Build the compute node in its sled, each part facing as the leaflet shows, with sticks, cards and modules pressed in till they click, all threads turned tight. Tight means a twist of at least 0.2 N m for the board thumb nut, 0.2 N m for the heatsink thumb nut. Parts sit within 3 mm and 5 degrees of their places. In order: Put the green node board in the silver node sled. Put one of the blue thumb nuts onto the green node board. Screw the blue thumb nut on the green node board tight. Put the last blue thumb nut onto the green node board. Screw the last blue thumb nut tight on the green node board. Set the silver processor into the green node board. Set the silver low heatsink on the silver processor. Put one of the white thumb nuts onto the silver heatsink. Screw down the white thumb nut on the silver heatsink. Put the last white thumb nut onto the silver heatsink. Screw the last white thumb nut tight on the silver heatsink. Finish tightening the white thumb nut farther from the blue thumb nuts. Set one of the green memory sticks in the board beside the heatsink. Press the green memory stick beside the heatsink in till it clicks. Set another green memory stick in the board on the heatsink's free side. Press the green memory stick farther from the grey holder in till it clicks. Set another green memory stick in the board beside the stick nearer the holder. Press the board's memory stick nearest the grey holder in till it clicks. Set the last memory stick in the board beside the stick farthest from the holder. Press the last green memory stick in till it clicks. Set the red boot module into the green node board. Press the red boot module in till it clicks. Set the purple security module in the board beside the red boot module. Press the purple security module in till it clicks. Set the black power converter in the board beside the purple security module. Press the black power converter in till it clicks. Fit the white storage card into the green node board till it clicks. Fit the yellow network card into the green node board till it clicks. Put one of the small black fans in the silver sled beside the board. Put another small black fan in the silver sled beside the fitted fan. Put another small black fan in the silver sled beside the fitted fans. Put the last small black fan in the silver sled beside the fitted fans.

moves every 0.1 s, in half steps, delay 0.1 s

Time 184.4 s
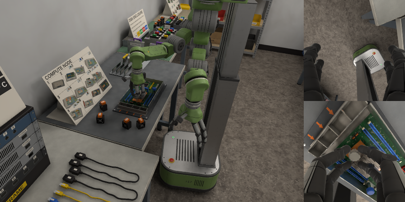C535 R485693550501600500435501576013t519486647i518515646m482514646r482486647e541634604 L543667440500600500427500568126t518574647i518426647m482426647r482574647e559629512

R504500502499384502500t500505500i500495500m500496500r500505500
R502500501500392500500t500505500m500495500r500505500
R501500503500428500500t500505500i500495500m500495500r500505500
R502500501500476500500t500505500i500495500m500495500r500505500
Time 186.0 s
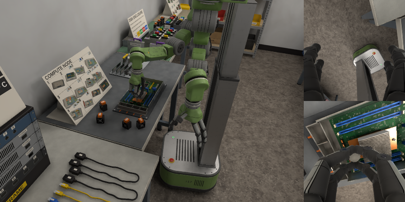C535 R485694550500600500566500575000t519497645i518505645m482505645r482496645e541638604 L543667440500600500427500568126t518574647i518426647m482426647r482574647e559629512

R504498502500616500500
R504498502500618500500
R504498502500616500500
R504496502500616500500
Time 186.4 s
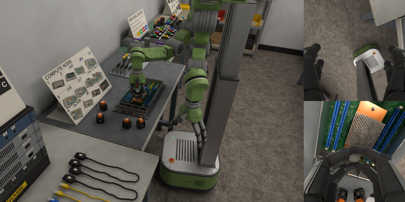C535 R485694550500600500600500497000t519497645i518505645m482505645r482496645e541640604 L543667440500600500427500568126t518574647i518426647m482426647r482574647e559629512

R504498502500616500500
R504498502500616500500
R504498502500618500500
R504498502500616500500
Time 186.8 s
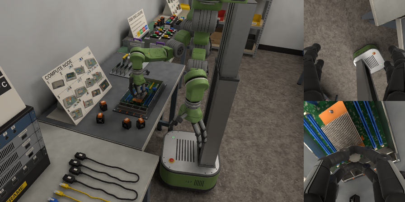C535 R485694550500600500552500415000t519497645i518505645m482505645r482496645e541642603 L543667440500600500427500568126t518574647i518426647m482426647r482574647e559629512

R504496502500616500500
R504498502500616500500
R504498502500616500500
R504496502500616500500
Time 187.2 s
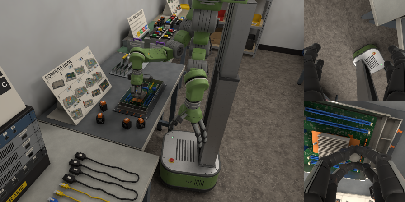C535 R485694550500600501478501402000t519497645i518505645m482505645r482496645e540642603 L543667440500600500427500568126t518574647i518426647m482426647r482574647e559629512

R502498501500616500500
R502498501500616500500
R504496502499616502500
R504498502499610502500i500454460m500454460r500545460
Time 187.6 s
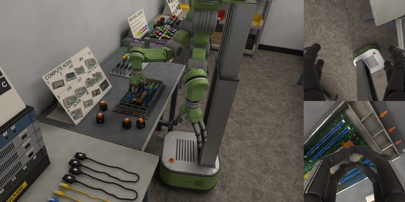C535 R485694550501600501411501454000t519497645i518505645m482505645r482497645e540643603 L543667440500600500427500568126t518574647i518426647m482426647r482574647e559629512

R502498501500572500500t500525483i500463473m500463473r500535473
R501498503498530499500t500506496i500487493m500487493r500512493
Rt500491501i500506501m500506501r500492501
R504498502500502500500t500490501i500509501m500508501r500490501
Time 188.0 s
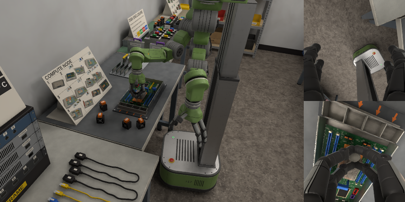C535 R485694550501600500400501496000t519495645i518506645m482506646r482496645e540643603 L543667440500600500427500568126t518574647i518426647m482426647r482574647e559629512

Ri500508501
Ri500507501m500506501r500494501
R501498503
Ri500501500m500501500
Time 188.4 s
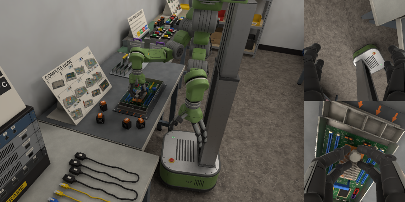C535 R486694550501600500400501497012t519486646i518514646m482514646r482486646e540643603 L543667440500600500427500568126t518574647i518426647m482426647r482574647e559629512

R501498503
R501496503
hold
R502498501
hold
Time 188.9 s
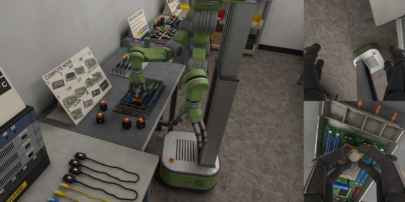C535 R485694550501600500400501497013t519486646i518514646m482514646r482486646e540643603 L543667440500600500427500568126t518574647i518426647m482426647r482574647e559629512

hold
R501484507
R499470517t500496500i500503500m500504500r500496500
R494470550500504500500t500491500i500509500m500509500r500491500
R490478583500506500500t500490500i500510500m500510500r500490500
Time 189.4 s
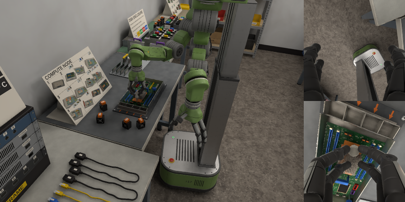C535 R484689555501600500400501498019t519482646i518517646m482517646r482483646e540644605 L543667440500600500427500568126t518574647i518426647m482426647r482574647e559629512

R490488600500508500500
R487496606500508500500
R486500607502508501500
R486500607503508499500
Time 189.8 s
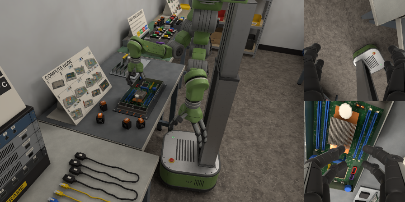C535 R481688577500600499400500504033t519475646i518524646m482524646r482476646e543649617 L543667441500600500427500568126t518574647i518426647m482426647r482574647e559629512

R486500607503508499500
R484500608502508501500
R486500609502508501500
R486500607500508500500
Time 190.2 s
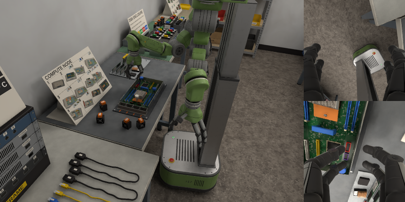C535 R478688597500600499400500509033t519475646i518525646m482524646r482476646e545650625 L543667440500600500427500568126t518574647i518426647m482426647r482574647e559629512

R486500607501508498500
R486500607503506499500
R487500606502508501500
R485498605502508501500
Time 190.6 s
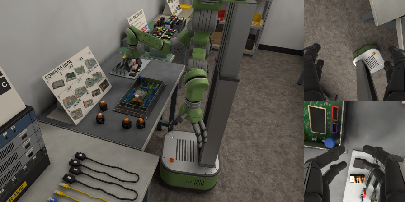C535 R474688623501600499401501515033t519475646i518525646m482524646r482476646e546651634 L543667440500600500427500568126t518574647i518426647m482426647r482574647e559629512

R486500607502508501500
R486500607502508501500
R486498607502508501500
R486498607502508501500
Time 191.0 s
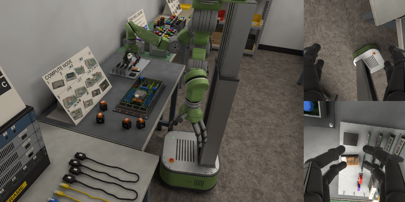C535 R471688644500600499402501521033t519475646i518525646m482524646r482476646e544650640 L543667440500600500427500568126t518574647i518426647m482426647r482574647e559629512

R486500607502508501500
R485498605500508500500
R487498606500508500500
R487498606502508501500
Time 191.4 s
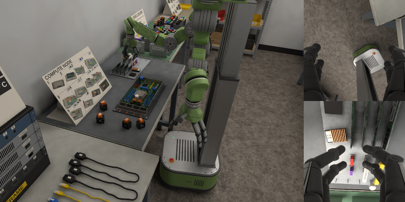C535 R467688670501600499404501527033t519475646i518525646m482524646r482476646e538647650 L543667440500600500427500568126t518574647i518426647m482426647r482574647e559629511

R486500607502508501500
R487498606502506501500
R488498604502506501500
R487502595502508501500
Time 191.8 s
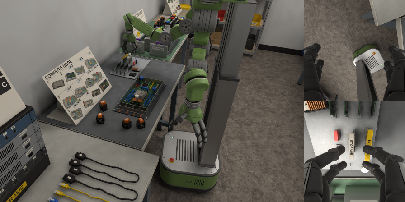C535 R464688690501600499405501532033t519475646i518525646m482524646r482476646e533643658 L543667440500600500427500568126t518574647i518426647m482426647r482574647e559629511

R492508569
R496512540
R499508517501502503500
hold
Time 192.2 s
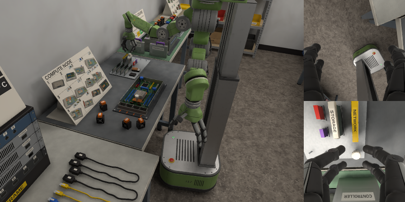C535 R462690703501600499406501535033t519475646i518525646m482524646r482476646e528639666 L543667441500600500427500568126t518574647i518426647m482426647r482574647e559629511

hold
hold
hold
hold
R501500498
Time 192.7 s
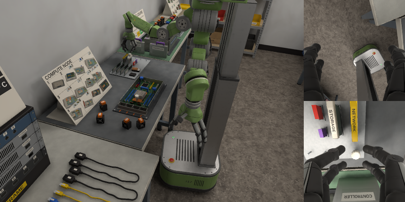C535 R462690703500600500406500535033t519475646i518525646m482524646r482476646e528639666 L543667440500600500427500568126t518574647i518426647m482426647r482574647e559629511

hold
hold
hold
R499510502
R499522502
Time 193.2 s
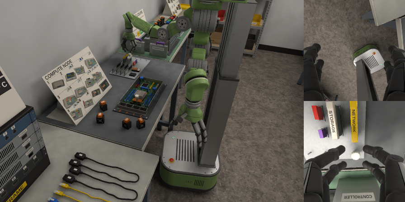C535 R462691703500600500406500535033t519475646i518525646m482524646r482476646e528639666 L543667440500600500427500568126t518574647i518426647m482426647r482574647e559629511

R497532501
R499536502
R500532500
R502522501
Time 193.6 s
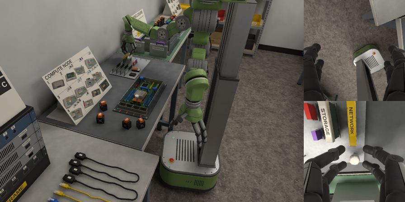C535 R461698703500600500406501535033t519475646i518525646m482524646r482476646e528640666 L543667441500600500427500568126t518574647i518426647m482426647r482574647e559629511

R503510499
R503502499
hold
hold
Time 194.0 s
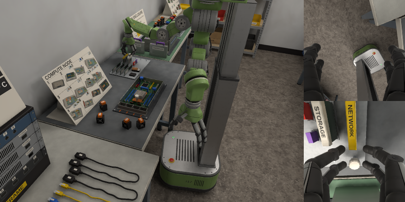C535 R461700703500600500406500535033t519475646i518525646m482524646r482476646e528640666 L543667440500600500427500568126t518574647i518426647m482426647r482574647e559629511

Rt500502500i500498500m500497500r500502500
Rt500504500i500496500m500495500r500504500
Ri500496500
R502498501t500504500i500496500m500496500r500504500
Rt500503499i500495499m500495499r500504499
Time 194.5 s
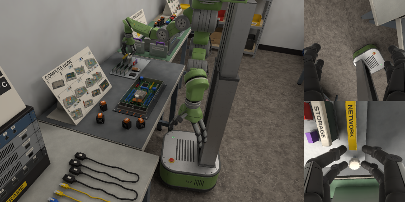C535 R461700703500600500406500535027t519479646i518522646m482521646r482478646e528640666 L543667440500600500427500568126t518574647i518426647m482426647r482574647e559629511

Rt500515495i500478492m500478491r500522492
Rt500502500i500497499m500496499r500503499
Rt500512495i500482492m500478490r500522491
R502496501t500493503i500510504m500501501r500501501
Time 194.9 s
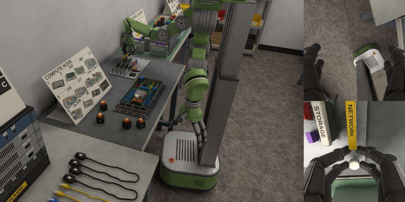C535 R461700703500600500406500535004t519489644i518508642m482517646r482481646e528640666 L543667440500600500427500568126t518574647i518426647m482426647r482574647e559629511

R502486501r500501501
R502474501
R502466501
R503468499r500502500
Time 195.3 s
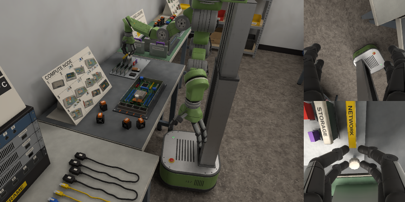C535 R461697703500600500406500535018t519483646i518516646m482519647r482480647e528640666 L543667441500600500427500568126t518574647i518426647m482426647r482574647e559629511

R503480499
Rm500498499r500503499
Rr500503499
hold
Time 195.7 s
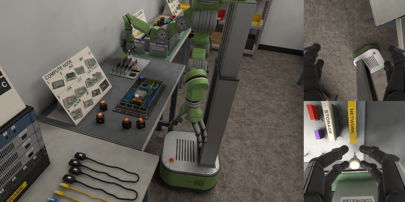C535 R461693703500600500406500535020t519482647i518518646m482519647r482481647e528639666 L543667440500600500427500568126t518574647i518426647m482426647r482574647e559629511

R502496501m500497499r500503499
R502482501
R504466495500498500500
R508450475500488500500r500503499
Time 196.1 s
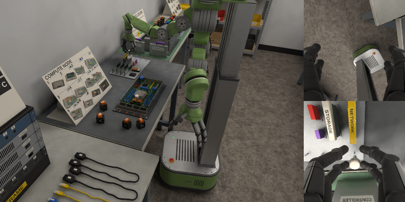C535 R461690703500600500406500535020t519482647i518518646m482519647r482481647e528639666 L543667441500600500427500568126t518574647i518426647m482426647r482574647e559629511

R515444450500474500500m500496499
R524462425501460498500
R528486405501452498500
R529498397501448498500m500496499r500504499
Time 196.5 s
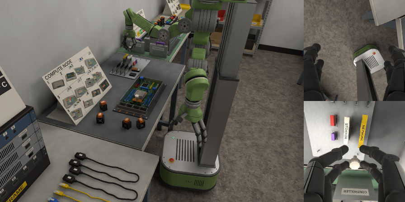C535 R464682693500600500402500518020t519482647i518518646m482519647r482481647e531640661 L543667441500600500427500568126t518574647i518426647m482426647r482574647e559629511

R530500395501446498500m500495499
R532500396498446499500
R532500396498446499500
R531502398499446497500
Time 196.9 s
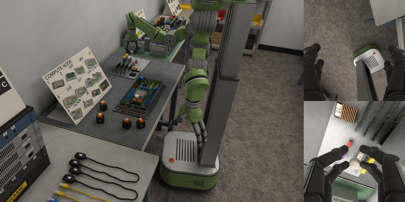C535 R470681671500600501402500479020t519482647i518518646m482519647r482481647e540645650 L543667440500600500427500568126t518574647i518426647m482426647r482574647e559629512

R531502398499446497500m500495499r500504498
R529500397499448497500
R529500397499448497500r500505498
R532500396498446499500
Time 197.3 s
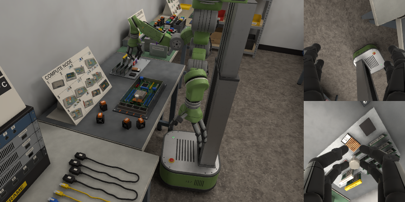C535 R476681648500600502418501442020t519482647i518518646m482519647r482481647e548645641 L543667440500600500427500568126t518574647i518426647m482426647r482574647e559629512

R531500398498448499500
R530500400498448499500
R530500400499446497500
R530500400499448497500m500494498
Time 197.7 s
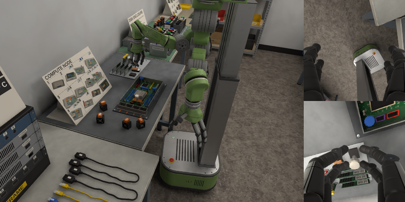C535 R484682623500600502452502412020t519482647i518518646m482519647r482481646e555645634 L543667440500600500427500568126t518574647i518426647m482426647r482574647e559629511

R530500400498448499500
R530498400498448499500r500506499
R530498400498448499500
R530498400498448499500
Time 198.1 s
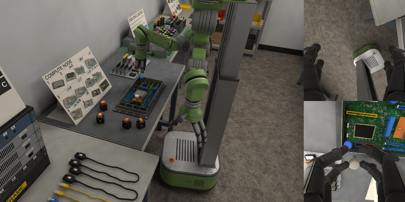C535 R489682603500600503485503401020t519482647i518518646m482518647r482481646e556644630 L543667440500600500427500568126t518574647i518426647m482426647r482574647e559629512

R529502402499448497500
R527510407499452497500
R524520419498458499500m500494498
R517528451498474499500
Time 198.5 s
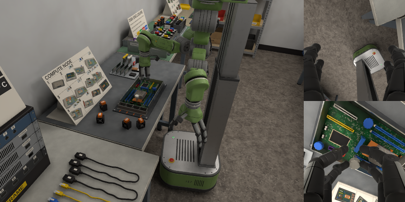C535 R495683581501600503524503403020t519482647i518518646m482518647r482481647e554643622 L543667440500600500427500568126t518574647i518426647m482426647r482574647e559629512

R509532480497488501500
R503520497r500507498
hold
Rm500494497e505462504
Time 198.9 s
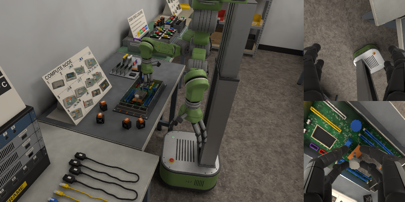C535 R497689574500600503536503407020t519482647i518518646m482518647r482481647e555646620 L543667440500600500427500568126t518574647i518426647m482426647r482574647e559629512

R501500503
hold
R502506501m500494498
R502512501501502498500r500507497
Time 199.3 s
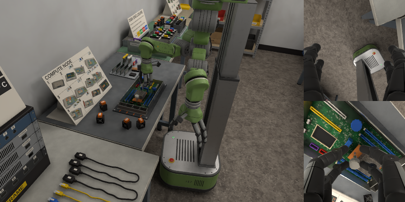C535 R497689574500600502536502407020t519482647i518518646m482518646r482481647e555647620 L543667440500600500427500568126t518574647i518426647m482426647r482574647e559629512

R501516503
R501516503
R502516501r500507498
R502514501
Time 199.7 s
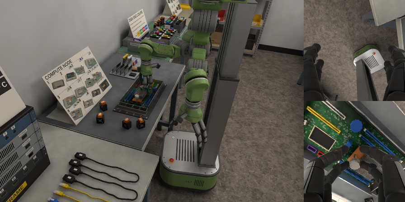C535 R497692574501600503535502406020t519482647i518518646m482518646r482482646e555648620 L543667440500600500427500568126t518574647i518426647m482426647r482574647e559629512

Rm500493499
hold
hold
Rt500497500i500503500m500497499r500504498
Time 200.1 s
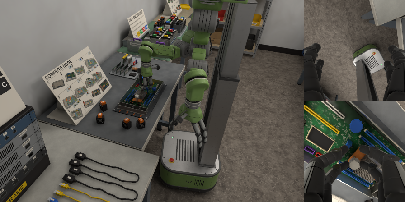C535 R497694574501600503535502406020t519482647i518518646m482518647r482481647e555649620 L543667440500600500427500568126t518574647i518426647m482426647r482574647e559629512

Rt500495500i500506500m500500499r500501498
Rm500501499
Rm500502499r500500499
Rm500502499r500500499
Rm500503500r500499500
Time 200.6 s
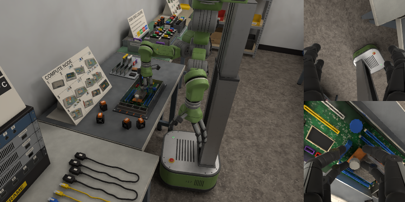C535 R497694574501600503535502406031t519477647i518524646m482521646r482480645e555649620 L543667440500600500427500568126t518574647i518426647m482426647r482574647e559629512

Rm500503501r500499500
R496494500497500501500r500498501
R488490497r500497501
R483494495497500501500m500501500
R481498494496492500500t500503500i500498500m500497500r500501501
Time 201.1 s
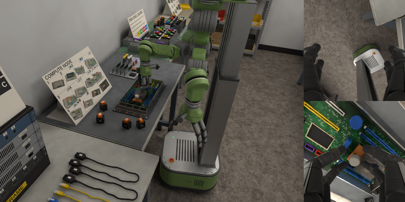C535 R495693573500600502535501406031t519477647i518524646m482523647r482478646e554648620 L543667440500600500427500568126t518574647i518426647m482426647r482574647e559629512

R489500495497450501500t500505500i500492500m500495500r500504500
R496500500499406502500i500490500
R502498501500388500500t500505500i500495500m500495500r500505500
R503498503500384500500t500505500i500496500m500495500r500505500
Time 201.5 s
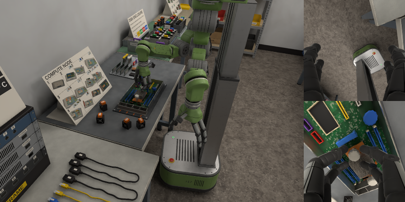C535 R493693572500600500574500433019t519481647i518517647m482519647r482481646e552647619 L543667440500600500427500568126t518574647i518426647m482426647r482574647e559629512

R504498502498384499500
R502498501500384500500t500504499i500493498m500493498r500506498
R502498501500384500500t500513494i500479491m500480491r500519491
R501498503500382500500t499500500i500500501m500500501r500501500
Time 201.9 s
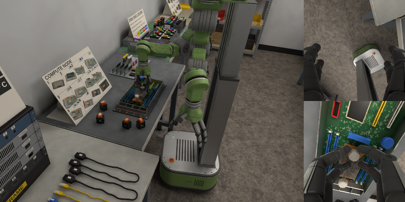C535 R493693572500600500599500514009t519487646i518512646m482513646r482487646e552644619 L543667440500600500427500568126t518574647i518426647m482426647r482574647e559629512

R501500503499382502500i500506502m500505502
R502500501497384501500t500494503i500510504r500493504
R504500502500384500500i500505501
R502498501500384500500
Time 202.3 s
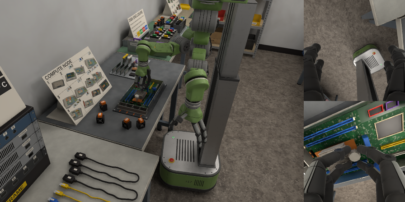C535 R493693572500600500552500585011t518486646i518514647m482513646r482487646e553642620 L543667440500600500427500568126t518574647i518426647m482426647r482574647e559629512

R502498501500384500500
R501498503500384500500
R501498503500384500500
R502498501498384499500t500503500i500498500m500498500r500503500
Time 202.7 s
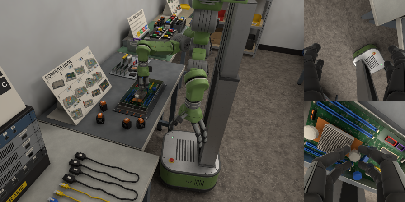C535 R493693572500600501468500595013t519486647i518514646m482514646r482486647e553638620 L543667440500600500427500568126t518574647i518426647m482426647r482574647e559629512

R502500501498384499500t500506500i500495500m500496500r500505500
R501502503500390500500m500496500r500505500
R503502503499428502500t500506500i500495500m500495500r500506500
R504500502499478502500t500505500i500495500m500495500r500506500
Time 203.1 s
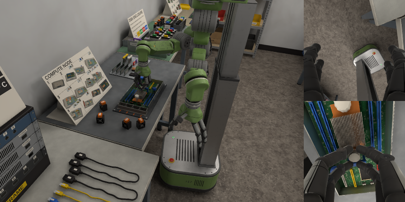C535 R493693572500600500409500542003t519491647i518510647m482511646r482490647e553635620 L543667440500600500427500568126t518574647i518426647m482426647r482574647e559629512

R502498501500540500500i500495500m500495500
R502498501500590500500i500495500m500495500
R499498502500612500500t500514493i500482491m500481491r500519490
R502498501500616500500t500526484i500466477m500465477r500535476
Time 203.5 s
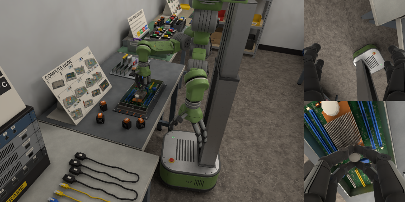C535 R493693572500600500440500580000t519494647i518506647m482507647r482495647e553637620 L543667440500600500427500568126t518574647i518426647m482426647r482574647e559629512

R502498501500618500500t500532478i500459467m500458467r500542466
R502498501499616502500t500536472i500454458m500453458r500547457
R502498501499616502500i500453457m500453457r500546456
R502498501500618500500t499535472
